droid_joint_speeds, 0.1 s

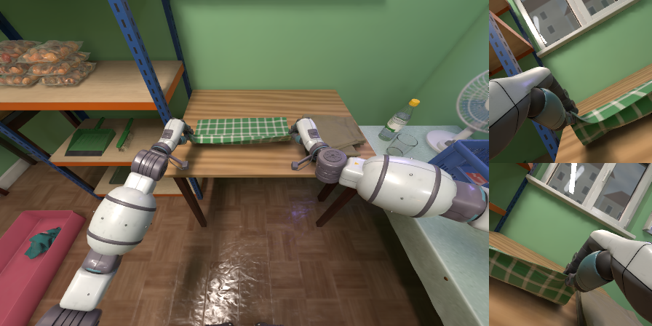R joints 76 60 -78 117 -27 -49 102, 770 -206 887, 69 13 -71, 71 5 70, 0, tips 20 52 153, 30 63 155, 5 61 154. L joints 32 27 -9 114 6 -33 26, 780 242 877, 69 -12 -71, -71 4 -70, 0, tips 20 -49 153, 31 -63 155, 4 -58 153. Torso joints 438. Base. Head 0 52. Camera 212 0 1386, 62 0 -78, 0 -100 0

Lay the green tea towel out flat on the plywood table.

[-0.16, 0.04, 0.01, 0.07, -0.18, -0.06, 0.09, 1.00, 0.000, 0.000, 0.000, 0.000, 0.000, 0.000, 0.000, 0.000, 0.000, -0.18, -0.03, 0.05, 0.08, -0.06, 0.07, 0.00, 1.00, 0.000, 0.000, 0.000, 0.000, 0.000, 0.000, 0.000, 0.000, 0.000, 0.000, 0.000, 0.000, 0.00, 0.00, 0.00]
